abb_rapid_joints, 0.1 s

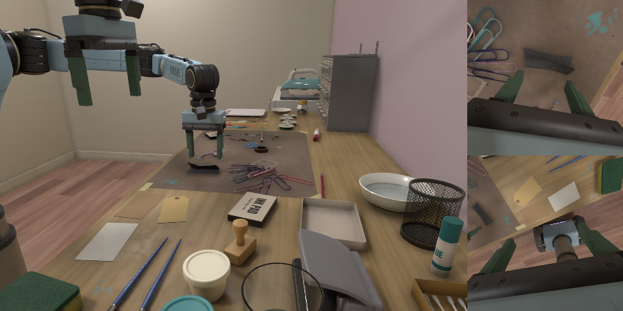R joints 106 -2 -88 69 -76 98 -109, 450 69 249, 0 0 -100, 0 -100 0, 110. L joints 82 57 -90 90 86 -83 -47, 479 356 46, -1 0 -100, -98 -17 1, 72. Torso joints 174. Camera 843 -338 312, -35 88 -33, 93 37 -2
T_ROB_R: MoveAbsJ [105.8,-1.5,-87.5,68.6,-75.9,97.5,-108.6], vmax, fine, tool0;
T_ROB_R: g_MoveTo 110.0;
T_ROB_L: MoveAbsJ [81.5,57.2,-89.9,90.3,85.7,-83.2,-46.7], vmax, fine, tool0;
T_ROB_L: g_MoveTo 71.7;
Set_torso [174.2];

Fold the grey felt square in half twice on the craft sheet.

T_ROB_L: MoveAbsJ [80.5,57.7,-90.1,90.2,85.2,-82.1,-45.7], vmax, fine, tool0;
T_ROB_L: g_MoveTo 71.8;
